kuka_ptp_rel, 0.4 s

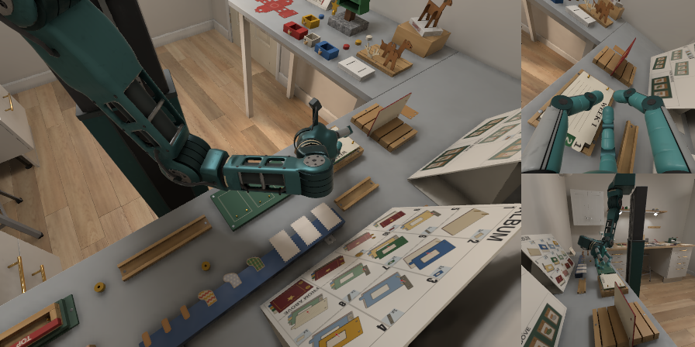R joints -54 14 90 72 -104 29, 159 473 113, -33 83 -46, 93 36 -1, 19, tips 0 -17 152, 16 9 152, -16 9 152. Torso joints 727. Base. Camera 507 119 607, -53 21 -82, 37 93 -1

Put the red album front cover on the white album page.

PTP_REL {A1 -9.39, A2 3.04, A3 -2.58, A4 -17.61, A5 10.40, A6 -20.59}
GRIP(19.3)
